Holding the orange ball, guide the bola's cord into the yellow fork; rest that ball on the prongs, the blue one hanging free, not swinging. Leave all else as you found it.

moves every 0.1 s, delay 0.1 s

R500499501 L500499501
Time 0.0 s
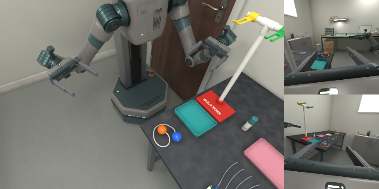C551 R439631371582507443442503418128e393686469 L569626402427507432431487572128e598691491

R503499498500500501500
R508500492502501502493 L499499502
R517501482504503504500 L498499503
R527503470507504507494 L496499503499500501500
R537505462508505509500 L495498503
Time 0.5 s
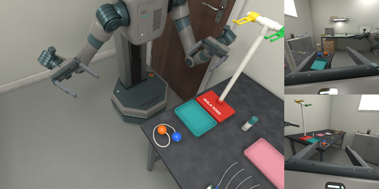C551 R442632367581511442441504419114e391685467 L569626403427507432431487572128e598691491

R543506457510506511494 L495498503
R548507458510507511500 L494497504499500501500
R550507459510507512495 L494497504
R553508463510507512500 L494498504499500501500
R555509467510507512494 L494498504
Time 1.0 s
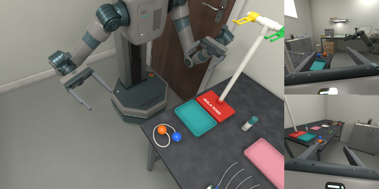C551 R461635350573531439434506425103e382675446 L566625403427505432431487572128e596693492

R557510472511507511500 L495498504499500501500
R557511477511507511500 L494498504
R554511484509507510494 L495498504499500501500
R547510491508506509500 L495498504
R541509496507505508500 L496498504499500501500
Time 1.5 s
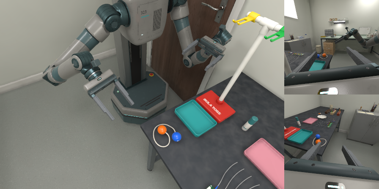C551 R484640339561551439427505432091e380656413 L564625404427504431431487572128e594694492

R536509499507504507494e516456447 L496498503
R533510501506504507500 L497498503
R530511503506504506500e537495459 L497498502499500500500
R530511505505504506500e552520464 L497498503
R534513507506503506494e566533466 L497498503
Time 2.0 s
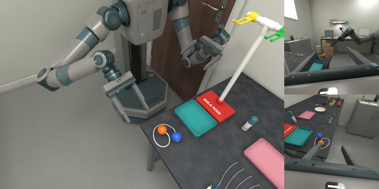C551 R497644339552561440422504437085e388642391 L563625405427503431431487572128e593694492

R542518511508504508500e579533463 L496498503499500501500
R548524513509505509496e580520462 L495498504
R547529512509505510500e568504465 L495498504
R539529507508505509500e549492472 L496498504499500501500
R525525502506504507500e529489481 L496499503
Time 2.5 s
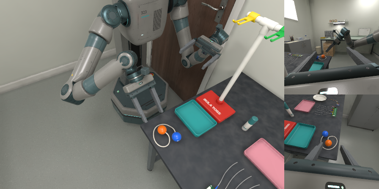C551 R514653342541572444418502443075e417652377 L561624406428502431431488572128e591695493

R514518499504502505500e515491489 L497499502
Re506495495
R502503500
R501500501
hold
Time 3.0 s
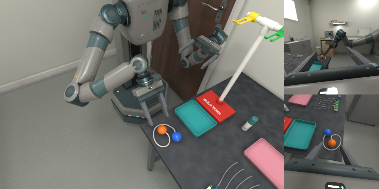C551 R521660342533578447416499445075e425649372 L560624406428501431432488572128e590696493

hold
hold
hold
R500498502 L500498502
R500497502 L500498503
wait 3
R502504497500500500497
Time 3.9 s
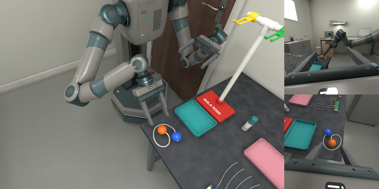C551 R521660342533578447416499445075e425649372 L560624406427501431432488572128e591695493

R504511493501500500492
R507519487501499499500
R509524483501499499497
R509524483500498499500
R509521486
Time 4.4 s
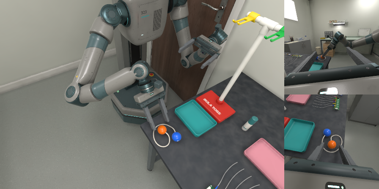C551 R523666338534579449417500445064e424651373 L560624406428501431432488572128e591695493

R507515491
R505509495
R503504497
hold
hold
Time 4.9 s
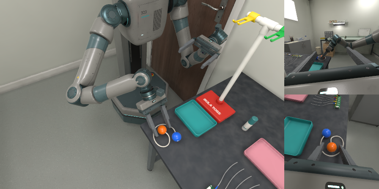C551 R525672334535578449417500444064e424653375 L560624406428501431432488572128e591695493

R500499501500500500460
R500499501500500500460
R500499501500500500460
R500499501500500500490
R500499501500500500490
R500499501500500500490
hold
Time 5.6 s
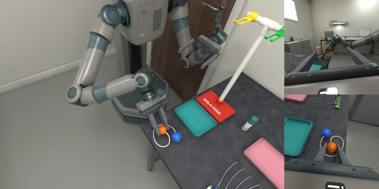C551 R525672334535578449417501444039e424653375 L560624406427501431432488572128e591695493

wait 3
R500489502
R500477502500499500500
R501462501500498500500
R501452499500496501500
R502444497500493501500
R502438495500490501500
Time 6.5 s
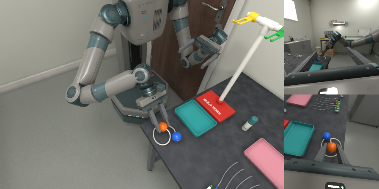C551 R525663334536579450419500442039e426649372 L560624406427501431432488572128e591695493

R503433493500487502500
R504430492500485502500
R506427491500484502500e511450479
R507426490500483502500e509447481
R508425489500483502500e510440482
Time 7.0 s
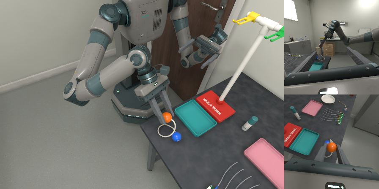C551 R527636331542580457430499429039e431634363 L560624406428501431432488572128e591696493

R509425489500483501500e513440485
R511426489499483501500e513441488
R513427490499483501500e518441490
R514429492499483502500e520440493 Le500500500
R515431494499483502500e523440495
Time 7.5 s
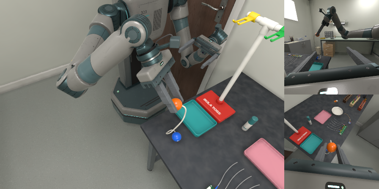C551 R531607326549581468450497414039e436609357 L560624406428501431432488572128e590695493

R517435497499483502500e521439499
R518439500499483501500e526445500
R520446504499483501500e524449503
R521452508499483501500e527455504
R523459516499483502500e528460505
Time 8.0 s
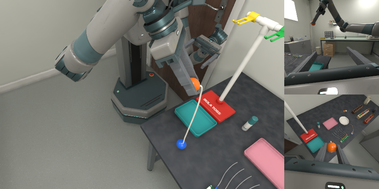C551 R538581324553583481473496404039e446585356 L560624406428501431432488572128e591695493

R525464525500483502500e526462507
R528469536500483502500e526466507
R530472546499483502500e522467509
R531474556499483502500e523472509
R531476562500483502500
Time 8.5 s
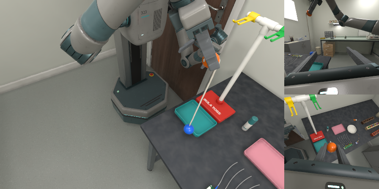C551 R548567334553584494497495400039e456569359 L560624406428501431432488572128e591695493

R530478564500484502500e525476509
R528480562500485502500e523476510
R524481555500488501500e520477510
R519483546501491501500
R515486534501494500500
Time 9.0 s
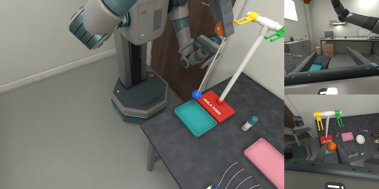C551 R560558358551586505519494402039e464559363 L560624407427501431432488572128e591695493

R511489524
R506493514
hold
hold
R500498502
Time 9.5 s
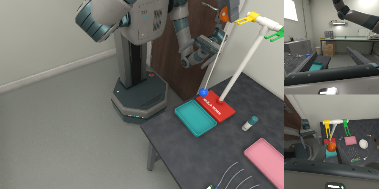C551 R564554368550586508524495403039e469555365 L560624407427501431432488572128e591695493

hold
hold
hold
hold
hold
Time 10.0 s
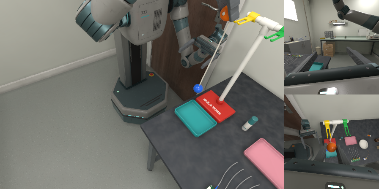C551 R564554368551586508524495403039e469555365 L560624407428501431432488572128e591695493

hold
hold
hold
hold
hold
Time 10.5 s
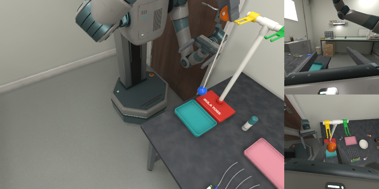C551 R564554368551586508524495403039e469555365 L560624407428501431432488572128e591695493

hold
hold
hold
hold
hold
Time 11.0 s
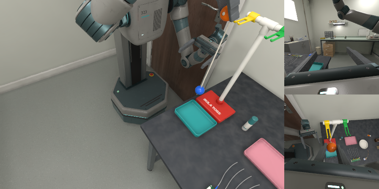C551 R564554368551586508524495403039e469555365 L560624407428501431432488572128e591695493

hold
hold
hold
hold
hold
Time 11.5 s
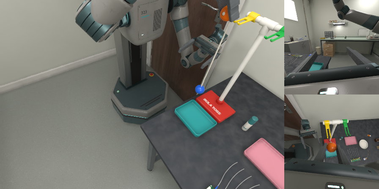C551 R564554368551586508524495403039e469555365 L560624407427501431432488572128e591695493

hold
hold
hold
hold
hold
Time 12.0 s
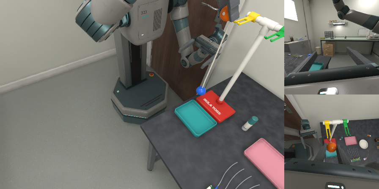C551 R564554368551586508524495403039e469555365 L560624407427501431432488572128e591695493

hold
hold
hold
hold
R502500503
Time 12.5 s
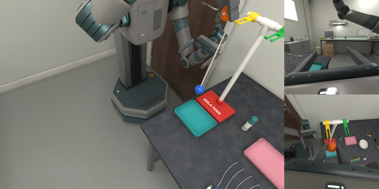C551 R564554368551586508524495403039e469555365 L560624407427501431432488572128e591695493

R505500504
R509501507
R513501509
R515501510
R516501511
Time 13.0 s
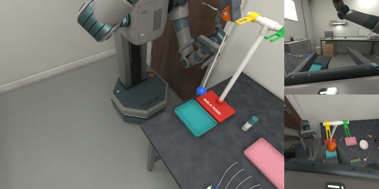C551 R567555369550586508524495403039e471555366 L560624407428501431432488572128e591695493

R516501510
R517501511
R517502511
R517502511
R517503511
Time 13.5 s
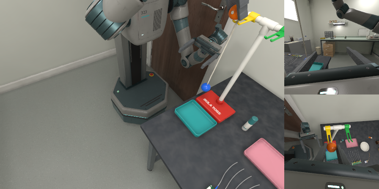C551 R573556373550586508524495403039e476554367 L560624407427501431432488572128e591695493

R516505510
R513507509
R510508507
R506507505
R503506503
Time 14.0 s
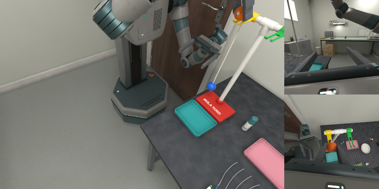C551 R580558377550586508524495403039e481554368 L560624407427501431432488572128e591695493

R501504502
hold
R499501501
hold
hold
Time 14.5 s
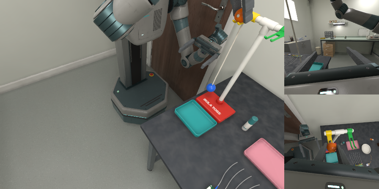C551 R581560377551586508524495403039e481556367 L560624407427501431432488572128e591695493

hold
hold
hold
hold
hold
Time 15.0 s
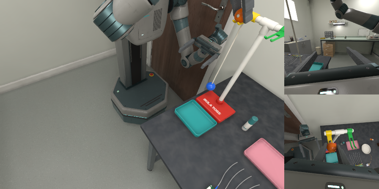C551 R581560377551586508524495403039e481556367 L560624407428501431432488572128e591695493

hold
hold
hold
hold
hold
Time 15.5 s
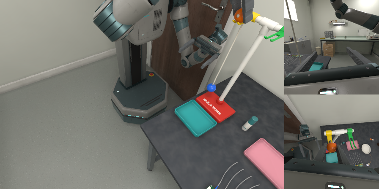C551 R581560377551586508524495403039e481556367 L560624407427501431432488572128e591695493

hold
hold
hold
hold
hold
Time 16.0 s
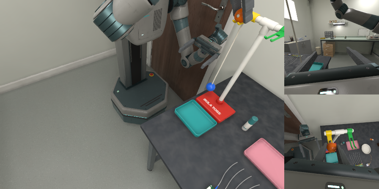C551 R581560377551586508524495403039e481556367 L560624407427501431432488572128e591695493

hold
hold
hold
hold
R499499501500500500500
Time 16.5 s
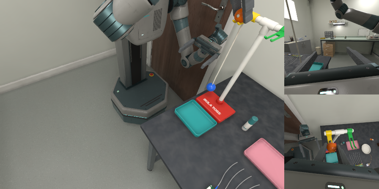C551 R581560377551586508524495403039e481556367 L560624407427501431432488572128e591695493

hold
hold
hold
R500499501500500500512
hold
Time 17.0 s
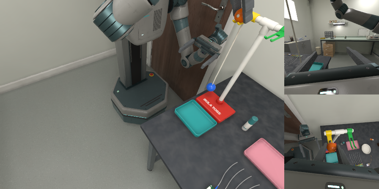C551 R581560377551586508524495403039e481556367 L560624407427501431432488572128e591695493

R500499501500500500520
hold
R499499502
R497495501
R493490501499500501508
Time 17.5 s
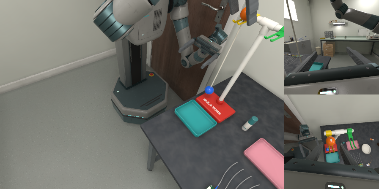C551 R581560377551586508524495403071e481556367 L560624407427501431432488572128e591695493

R481480499
R468473497500500501508
R452474494500500500500
R442480492e457496496
R445489492e456499495
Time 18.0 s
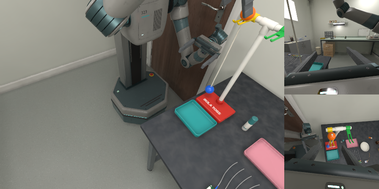C551 R572553376550586508524495403087e476552368 L560624407427501431432488572128e591695493

R457495494
R475498498
R489499500500499501503
hold
hold
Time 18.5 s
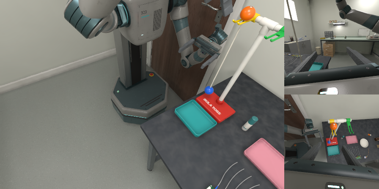C551 R556550373550586508524495403090e462552366 L560624406428501431432488572128e591695493

R500499502500500500500
hold
hold
hold
hold
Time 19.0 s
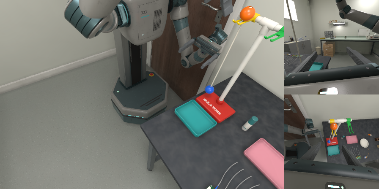C551 R556550373550586508524495403090e462552366 L560624407427501431432488572128e591695493

hold
hold
hold
hold
hold
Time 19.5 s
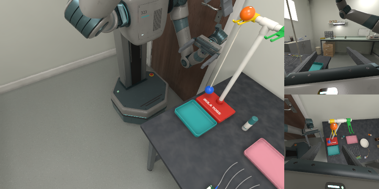C551 R556550373550586508524495403090e462552366 L560624407427501431432488572128e591695493

hold
hold
hold
hold
hold
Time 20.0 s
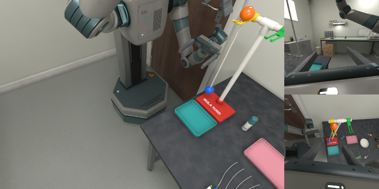C551 R556550373550586508524495403090e462552366 L560624407427501431432488572128e591695493

hold
hold
hold
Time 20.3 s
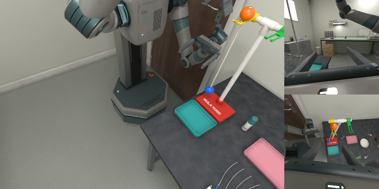C551 R556550373550586508524495403090e462552366 L560624407427501431432488572128e591695493

hold
hold
hold
hold
hold
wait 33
done
